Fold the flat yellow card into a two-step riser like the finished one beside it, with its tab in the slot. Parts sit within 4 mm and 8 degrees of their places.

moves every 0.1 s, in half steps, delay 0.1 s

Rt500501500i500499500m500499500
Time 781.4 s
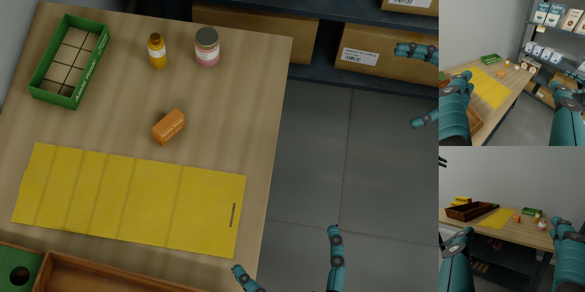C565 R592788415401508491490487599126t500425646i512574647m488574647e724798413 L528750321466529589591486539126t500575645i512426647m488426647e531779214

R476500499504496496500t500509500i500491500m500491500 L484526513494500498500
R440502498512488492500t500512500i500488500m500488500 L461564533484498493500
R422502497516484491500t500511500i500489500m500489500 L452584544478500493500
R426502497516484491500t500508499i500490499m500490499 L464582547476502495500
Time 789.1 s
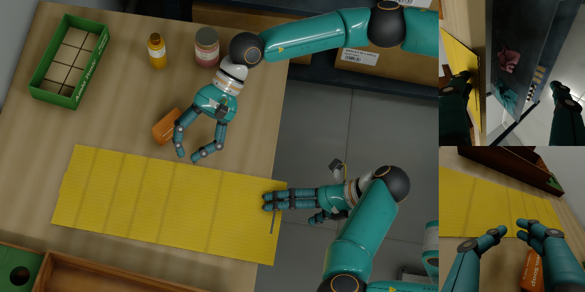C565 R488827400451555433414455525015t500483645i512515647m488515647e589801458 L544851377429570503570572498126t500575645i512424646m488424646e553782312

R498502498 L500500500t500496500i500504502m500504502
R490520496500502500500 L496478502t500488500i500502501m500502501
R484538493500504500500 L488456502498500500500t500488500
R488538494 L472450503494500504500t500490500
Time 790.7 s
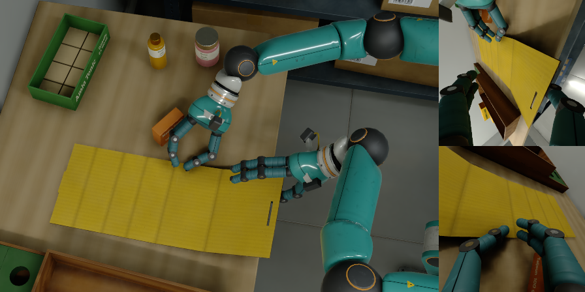C565 R485835398450555433415455527011t500487644i512515647m488515647e587804453 L525819379423564495564576487097t500551647i512437650m488437650e553759311

L438438512500500492500t500481497i500516500m500516500
Rt500488504 L427448513500500492500t500489497i500510498m500510498
Rt500488504 L419460515498500492500t500491496i500508497m500508497
Rt500487504 L415476517498500492500t500481492i500522492m500522492
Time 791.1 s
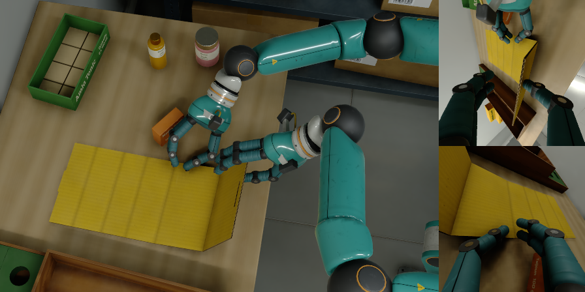C565 R485835398450555433415455527012t500487644i512515647m488515647e587803453 L512806381428569494569571486046t500526646i512463652m488462652e554752310

L415490517498500492500t500500501i500512495m500512495
Rt500487503 L417506515498500494500i500507497m500507497
Rt500486503 L419518513498500494500t500510505
L428530511500500494500t500506502
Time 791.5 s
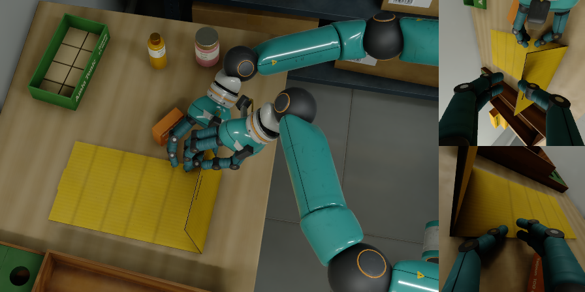C565 R485835398449555433415455527013t500485645i512515647m488515647e587804452 L495803385432573492573566485025t500521644i512478646m488478646e554753317

L438536510500500496500t500504501
Rt500487503 L452536506500500496500t500503501
L466530505
Rt500487504 L482520501500500500500t500501500
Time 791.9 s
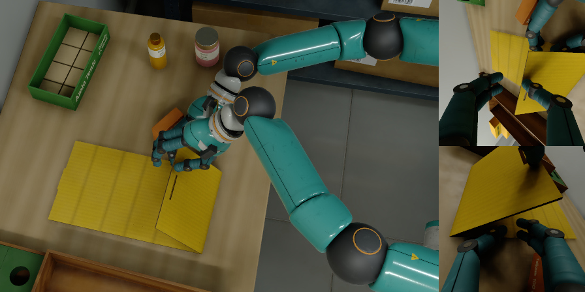C565 R484835398449555433415454527015t500484645i512515647m488515647e587804452 L482811387436577492577562485032t500526646i512477647m488477646e556760326

Rt500487504
Lt500499500
Rt500487503
Lt500498500
Rt500486503 L498500500
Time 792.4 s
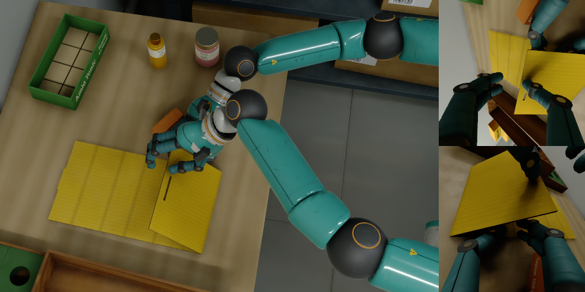C565 R484835398449555433415454527015t500483645i512515647m488515647e587804452 L480813388437577492577562485032t500526646i512477647m488477646e556762328

L496500500t500498499
Rt500487503 Lt500498499
Lt500498499
L498500502
hold
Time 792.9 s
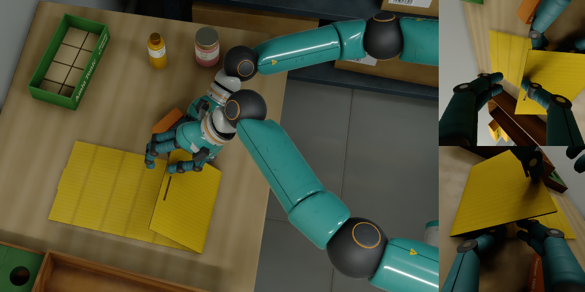C565 R484835398449555433415454527015t500483645i512515647m488515647e587804452 L479813388437577492577562485030t500524646i512477647m488477646e556762329

Rt500488503
L510502498498502496500t500495500i500505500m500505500
L528502497498506490500
L540498493497506486500t500496500i500505500
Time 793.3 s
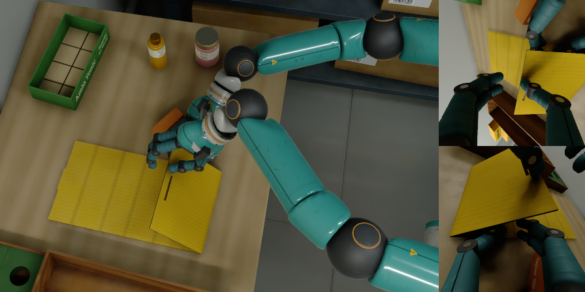C565 R484835398449555433415454527015t500483645i512515647m488515647e587804452 L481813388438578492578560483025t500521645i512479647m488479646e556762328

L544488492497504482500t500496500i500505500m500505500
Rt500489503 L548484490495500478500t500496500i500505500m500505500
L550488490495500476500t500496500i500505500
L548492490495500478500t500501500i500505500m500505500
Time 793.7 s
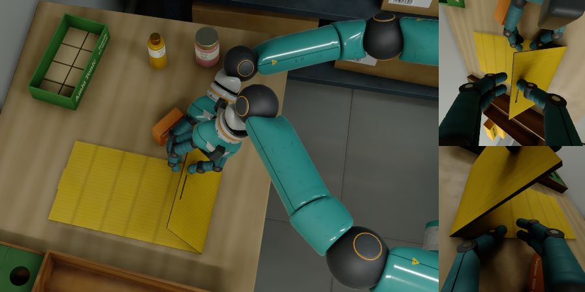C565 R484835398449555433415454527015t500483645i512515647m488515647e587804452 L492811385449586491585548479014t500516645i512485647m488485646e555758324

L544496490497500480500i500505500m500505500
L540498491495504482500i500505500m500505500
L536498491495510484500i500505500m500505500
Rt500490503 L532498493494510488500i500505500m500505500
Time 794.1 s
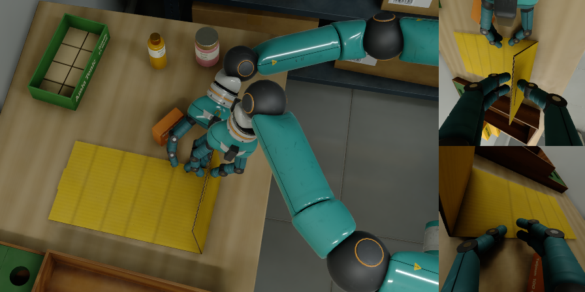C565 R484835398449555433415454527015t500483645i512515647m488515647e587804452 L501809383462592488590535475010t500518645i512491647m488490647e555756321

L526500493498504496500i500505500m500505500
L518502495500500502500t500496499i500503499m500503499
L512504496500498504500t500485494i500510495m500510495
L508502498t500474487i500518489m500518490
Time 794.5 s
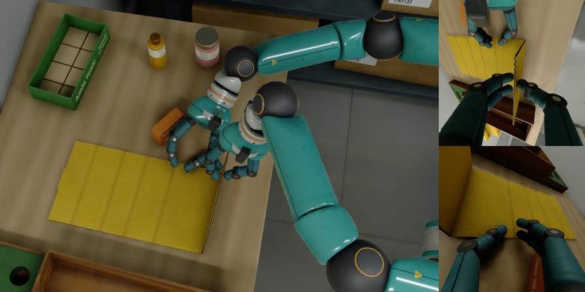C565 R485835398449555433415454527015t500483645i512515647m488515647e587804452 L507809382463592488590533472004t500516645i512496646m488495646e554755317

Lt500470482i500523486m500522487
L500500500502500500500t500472483
Lt500473484
Rt500490503 Lm500522487
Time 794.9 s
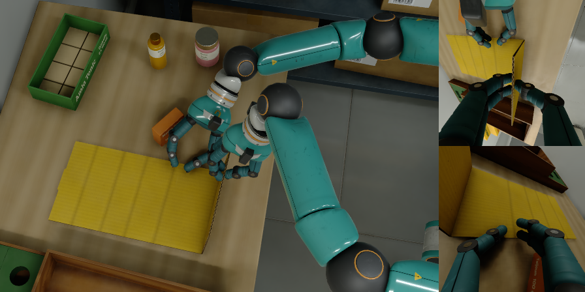C565 R485835398449555433415454527015t500483645i512515647m488515647e587804452 L508809381462592489590534473000t500511643i512497645m488497645e554755316

R510502506t500482502i500508500m500508500 L502498500500500502500
R521482521t500476501i500512500m500512500 L506500500500500504500
R525458539t500477500 L516502497502498508500
R522432555t500487499i500506500m500506500 L530506493503498514500
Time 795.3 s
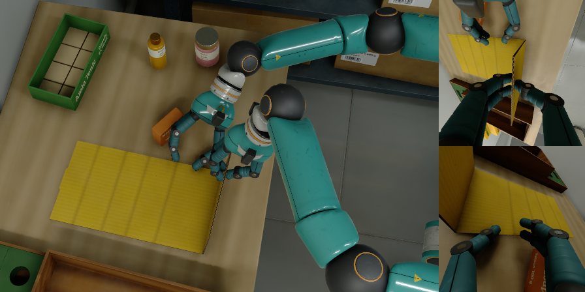C565 R486833399450555433415455527032t500472647i512521647m488521647e589803456 L508809381461591489590535473000t500511643i512497645m488497645e554754316

R516428551487508485500t500505499 L544514490505496520500
R511448534464522457500t500511500 L558522488507496526500e495508468
R505468518448532434500t500511500 L563532486509494530500e495514472
R504478510441538426500 L565542484511494534500e495524482
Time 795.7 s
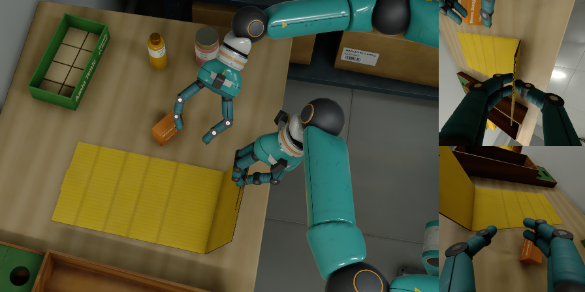C565 R490820410454553429412480543042t500468646i512527647m488527647e591798463 L519812379445583492582553478000t500511643i512497645m488497645e553754309

R504480508439538426500 L561552484511494534500e496528500
R506482508439538424500 L555558486511496534500e496536510
R506482508437540424500 L546562490511496532500e497536526
R504484508439540424500 L538562491511496530500e501524540
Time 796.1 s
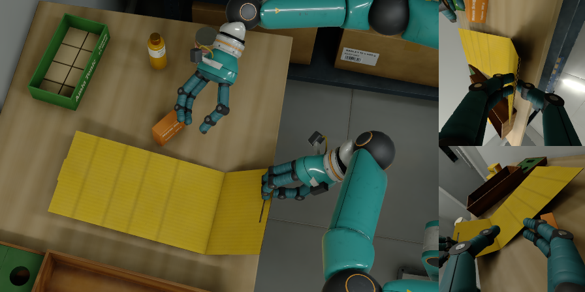C565 R492814411459543419436550559038t500471646i512527647m488527647e590796462 L531822376425566497566574487000t500512644i512498645m488498644e552760308

R500484506439538424500 L528558493511498528500e506514552
R496484502439536424500 L520554495511498526500t500472483i500521488m500520488e508516554
R492490500439534420500 L514550497509498522500e508520550
R486490497439530418500 L508542498507500518500e510518546
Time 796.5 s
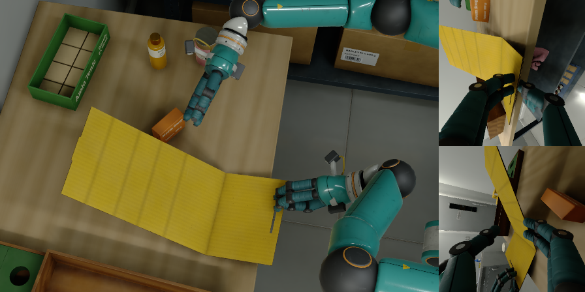C565 R491811412455528415494594534038t500472646i512527647m488527647e592799464 L536834375412548501548588495000t500513644i512498644m488498644e553765318

R480492495439526418500 L504534498505500514500e511514540
R476494493441526418500 L502526498504500508500e509508530
R476494493441526418500 L500514500502500504500t500470481m500519489e505502518
R476494493439526418500 L498508500
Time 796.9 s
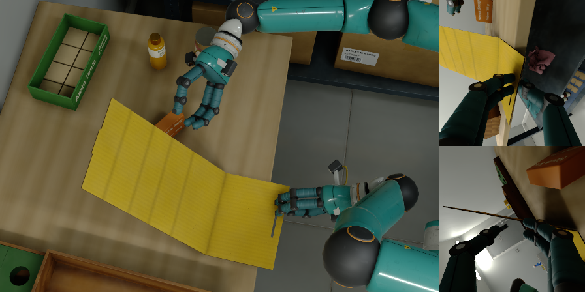C565 R487808411451518414554583486038t500472646i512527647m488527647e590799462 L537839375407538503538593499000t500513645i512498644m488498644e555768327

R474496493439526418500 L498508500
R474492493441526418500
R474494493441526418500
R474494493439526416500
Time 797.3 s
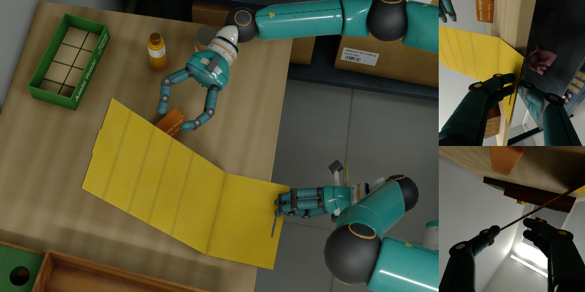C565 R482807409443511418581523446038t500472646i512527647m488527647e589799460 L537839375407537503537593499000t500513644i512498644m488498644e555768328

R480496493452520434500
R490498498477510469500
hold
hold
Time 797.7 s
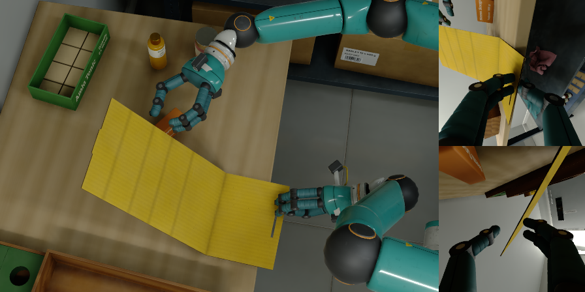C565 R478806408438511423574477437038t500472646i512527647m488527647e589797461 L537839375407537503537593499000t500513644i512498644m488498644e555768328

hold
R491494478t500506500i500495500m500495500 Li500520489
R484486455
R480486443t500506500i500494500m500494500
R484488447t500506500i500494500m500494500
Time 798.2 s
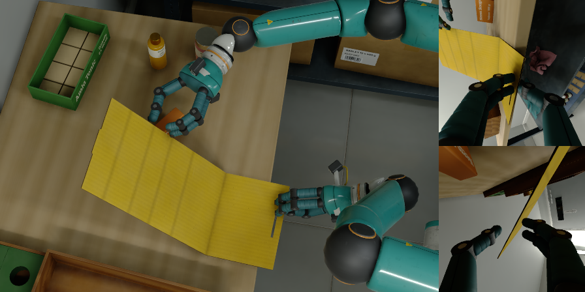C565 R477804404438511422574477437031t500476646i512524647m488524647e587796458 L537839375407537503537593499000t500513644i512498644m488498644e555768328

R511468464500494504500t500506500i500494500m500494500
R543442482502488512500t500506500i500494500m500494500
R558432494501486514500t500500499i500494500m500494500
R560430492501486514500t500498500i500494500m500494500
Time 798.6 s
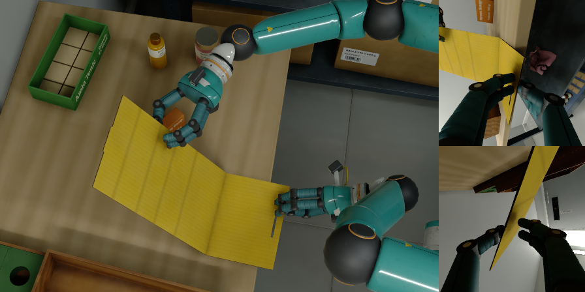C565 R479797395441509420578480440018t500482646i512517647m488517647e587794459 L537839375407537503537593499000t500513644i512498644m488498644e555768328

R558430490501484514500i500494500m500494500
R558430490499484514500t500499500i500494500m500494500
R558430492500484512500i500494500m500494500
R558430492502484512500i500494500m500494500
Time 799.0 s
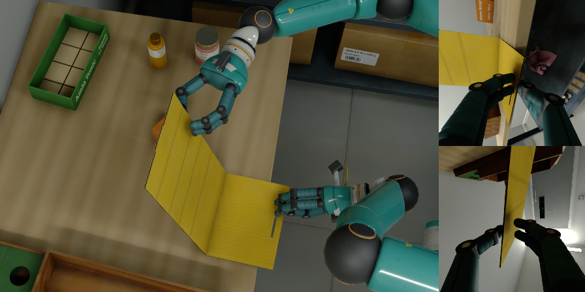C565 R493781393449504414585490449013t500480646i512511647m488511647e592789468 L537839375407537503537593499000t500513644i512498644m488498644e555768328

R556428492501484514500t500505499i500497499m500497499 Lt500470480m500519490
R552436492501486514500t500516494i500490495m500490495
R532460495500492508500t500527488i500482490m500482490
R510488498500496502500t500530482i500477486m500477486
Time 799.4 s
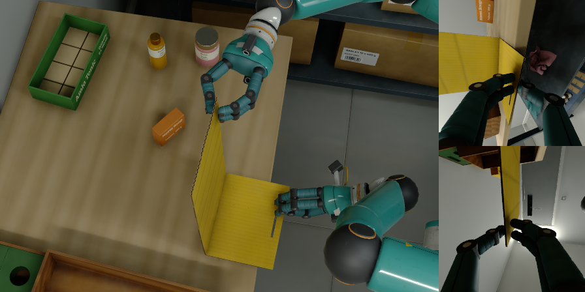C565 R506766391458501409591499458002t500485644i512504646m488504646e596784474 L537839375407537503537593499000t500513644i512498644m488498644e555768328

Rt500527484
R498498500t500527483i500478487m500478487
hold
hold
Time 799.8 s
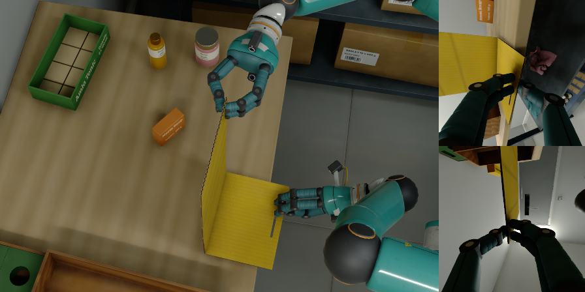C565 R507764391460501408592500460000t500488643i512503645m488503645e596784474 L537840375407537503537593499000t500513644i512498644m488498644e555768328

Rt500527484
hold
R498498500500500506500
R492500500509494534500 Lt500469479i500519490m500518490
R484504499518488563500
R486506499523484579500
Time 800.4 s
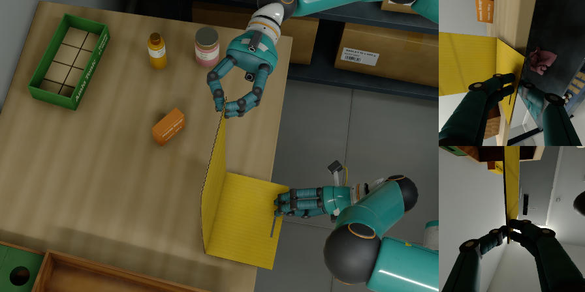C565 R506764391462499407592511462000t500488643i512503645m488502645e595786473 L537840375407537503537593499000t500513644i512498645m488498644e555768328

R492506500527484585500
R494510500531486587500i500475486m500481489
R496514502533488587500
R496518502535490587500i500472483m500483489
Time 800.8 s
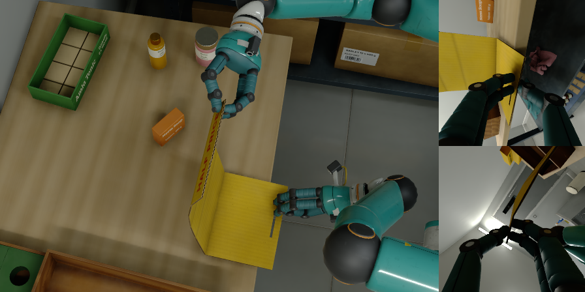C565 R505766391475499403571568481000t500489643i512506646m488500644e588790463 L537840375407537503537593499000t500513644i512497645m488498644e555768328

R496522500537494587500
R496526500539496587500
R498528500539498589500
R498528500539502591500
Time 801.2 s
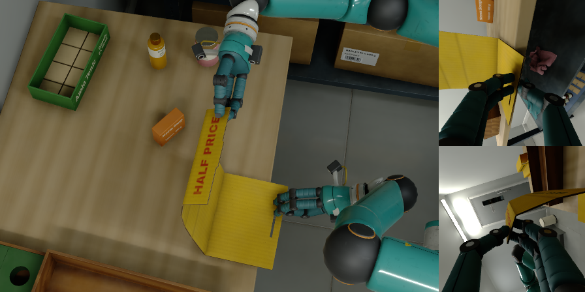C565 R504771391478512403516598508000t500489643i512507646m488500644e586789461 L537840375407537503537593499000t500513644i512497645m488498644e555768328

R498526500537506587500i500470482
R498516502524504557500
hold
R498500500502500504500t500525486i500470481m500482489
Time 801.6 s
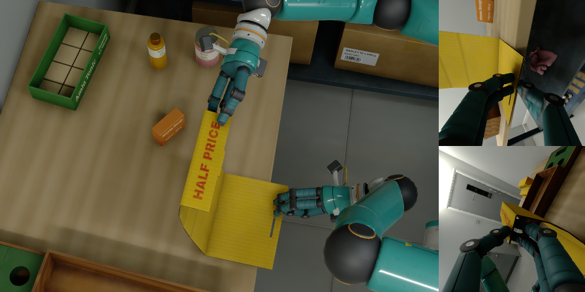C565 R504776392467520408462587532000t500490643i512507647m488501644e589793464 L537840375407537503537593499000t500512644i512497645m488497644e555768328

hold
R500502500t500522487i500472483m500483490
R506502498502500504500t500510495i500487494m500492496
R516500497502502508500t500499500i500501500m500501500
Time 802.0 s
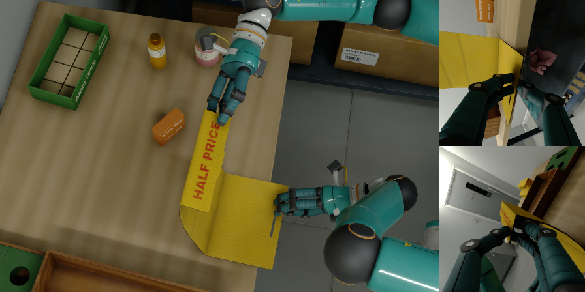C565 R504777392467520408461586533000t500490643i512507647m488501645e589793464 L537840375407537503537593499000t500512644i512497645m488497644e555768328

R522500495502502510500t500498500i500502500m500502500
R522502495504500512500t500498500i500503500m500503500
R519504519t500497500i500503499m500504500
R514506553502500504500t500490501i500513499m500516501
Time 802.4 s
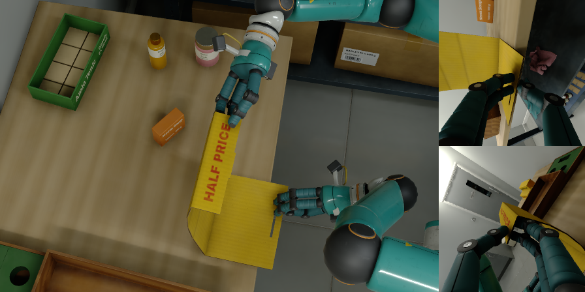C565 R508776391465519408454582535004t500486643i512510647m488503645e593796467 L537840375407537503537593499000t500512644i512497645m488497644e555768328

R486514562506504508500t500483501i500517499m500521501
R448522544513508516500t500482501i500514500m500518502 Lt500469479m500518491
R425524523517510523500t500490501i500507500m500511501
R419524515517512525500t500501501m500505501
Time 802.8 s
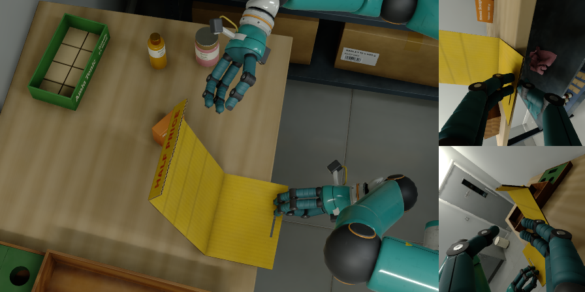C565 R502779402460522411449575542039t500467645i512525646m488522646e594796469 L537840375407537503537593499000t500512644i512497645m488497644e555768328

R419526517517514525500t500507500m500503500
R419526519519514525500t500506500
R419526519519514525500
R419526517517514525500
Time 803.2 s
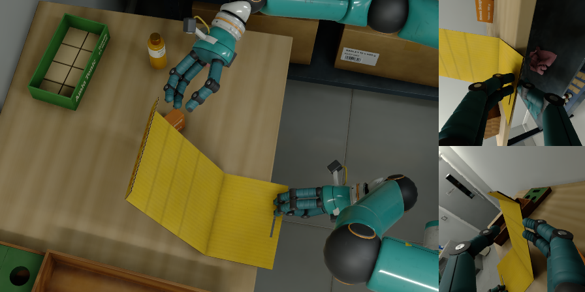C565 R485785406448525419441558556037t500472645i512526646m488526647e587793461 L537840375407537503537593499000t500512644i512497645m488497644e555768328

R444518512513510516500
R476508505
hold
hold
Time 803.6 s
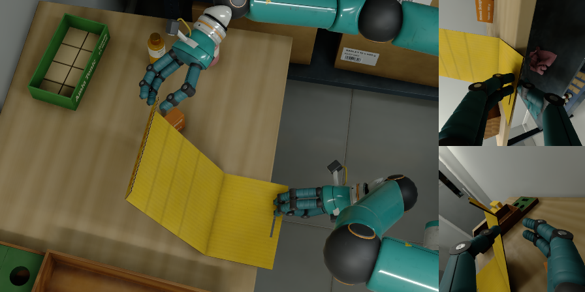C565 R475788408441526423439547563036t500473645i512526646m488526646e582790454 L537840375407537503537593499000t500512644i512497645m488497644e555768328

R507492486502500508500t500501500i500499500m500499500
R513486468503498516500t500505500i500496500m500495500
R506490456502498512500
R498496450500498506500t500505500i500496500m500495500
